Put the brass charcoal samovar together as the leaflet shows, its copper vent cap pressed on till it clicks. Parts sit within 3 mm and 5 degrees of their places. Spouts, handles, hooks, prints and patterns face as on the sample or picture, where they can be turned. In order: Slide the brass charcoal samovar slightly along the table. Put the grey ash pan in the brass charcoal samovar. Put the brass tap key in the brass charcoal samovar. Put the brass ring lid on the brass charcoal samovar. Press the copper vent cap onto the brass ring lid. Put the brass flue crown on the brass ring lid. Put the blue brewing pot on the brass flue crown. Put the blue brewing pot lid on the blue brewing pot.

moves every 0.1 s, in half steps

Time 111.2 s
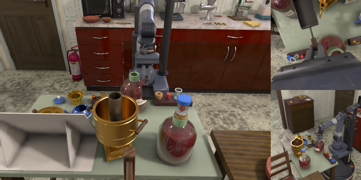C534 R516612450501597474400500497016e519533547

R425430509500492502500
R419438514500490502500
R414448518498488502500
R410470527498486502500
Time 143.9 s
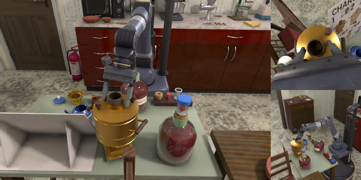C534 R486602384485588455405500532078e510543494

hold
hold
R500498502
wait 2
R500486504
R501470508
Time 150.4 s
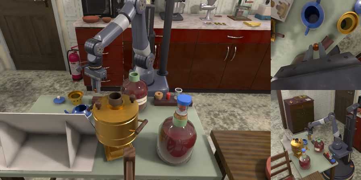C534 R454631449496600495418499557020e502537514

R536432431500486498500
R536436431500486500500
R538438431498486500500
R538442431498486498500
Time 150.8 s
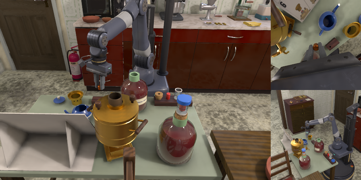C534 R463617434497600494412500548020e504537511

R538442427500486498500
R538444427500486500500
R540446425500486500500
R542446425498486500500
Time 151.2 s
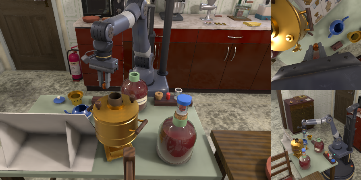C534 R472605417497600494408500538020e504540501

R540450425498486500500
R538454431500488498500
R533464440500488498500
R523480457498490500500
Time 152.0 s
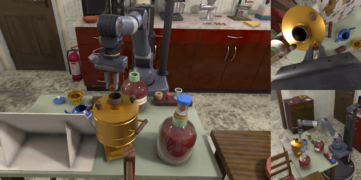C534 R482596401499600494404500528020e504549485

hold
hold
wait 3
R498498504
hold
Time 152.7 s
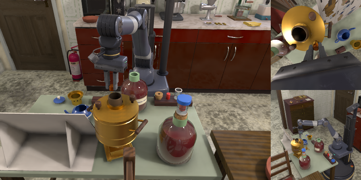C534 R481596401498600493404500528020e504549486

hold
hold
R500508502
R500516502
R500518502
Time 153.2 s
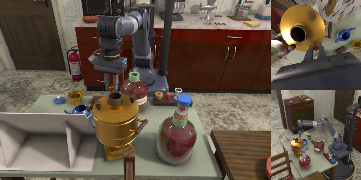C534 R481598401499600494404500528020e504548486

R500518500
R500518500
R500514500
R500508502
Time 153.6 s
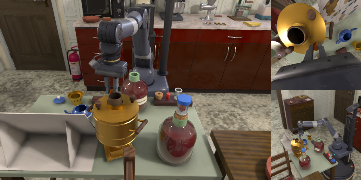C534 R481602401498600493404500528020e504548486

hold
hold
R500508502
R500514500
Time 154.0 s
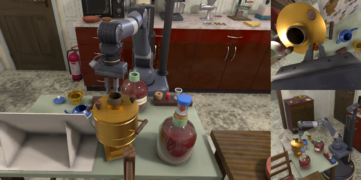C534 R481602401498600493404500528020e504548487

R500522500
R500528500
R500532500
R500532500
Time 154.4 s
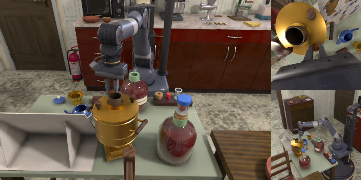C534 R481604401498600492404500528020e504548487

hold
hold
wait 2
R500522500
R500510502
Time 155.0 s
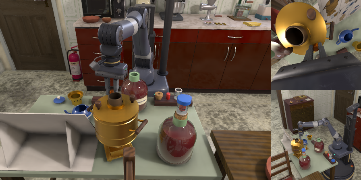C534 R481604401498600492404500528020e504548487

R500496502
R500484502
R500480502
R500484502
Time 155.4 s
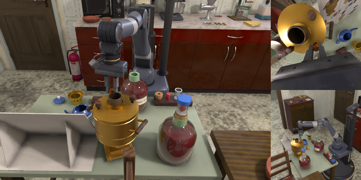C534 R481601401499600494404500528020e504548486

R500490502
hold
hold
hold
R500506502
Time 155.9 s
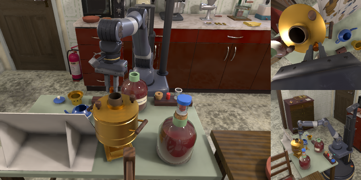C534 R481600401498600493404500528020e504548486

R500512502
R500512502
R498512502500500500518
hold
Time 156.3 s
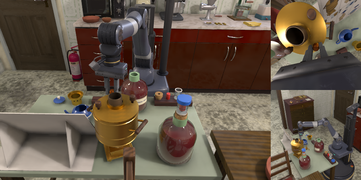C534 R481603401498600493404500528029e504548487

hold
hold
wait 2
R500486504
R500472504
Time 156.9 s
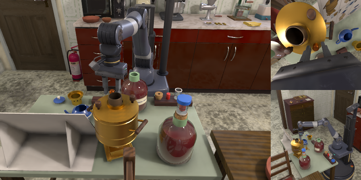C534 R481603401498600494404500528038e504548487

R500466504
R500470504
R500482504
hold
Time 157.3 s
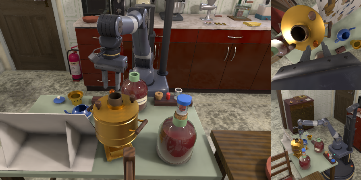C534 R481596401498600493404500528038e504548487

hold
R500498502500500500462
hold
R500500500
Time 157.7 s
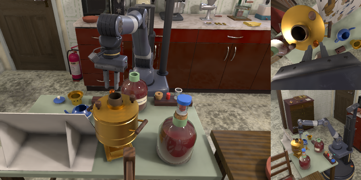C534 R481596401498600493404500528028e504548487

hold
hold
hold
hold
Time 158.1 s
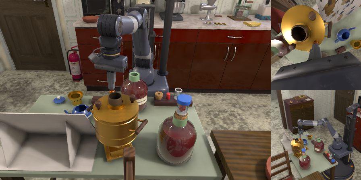C534 R481596401498600493404500528000e504548486

hold
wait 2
R500504502
R500510502
R500516502
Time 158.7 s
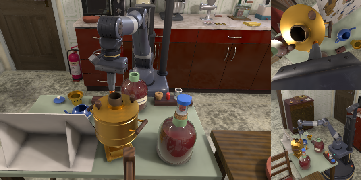C534 R482598401498600494404500528000e504548487

R500518502
R500520502
R500528502
R500534502
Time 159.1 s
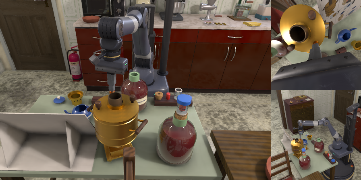C534 R482599401498600492404500528000e505547487

R500540502
hold
hold
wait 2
R500532502
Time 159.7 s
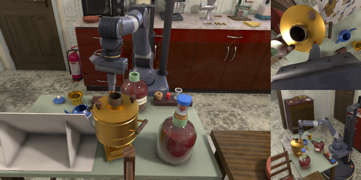C534 R482599401498600491404500528000e505547488

R500524502
R500512502
R500498502
R500490502
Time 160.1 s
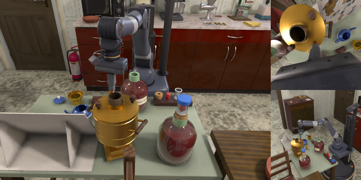C534 R482598401498600493404500528000e504548487

R500484502500500500538
R498488502
R498494502
hold
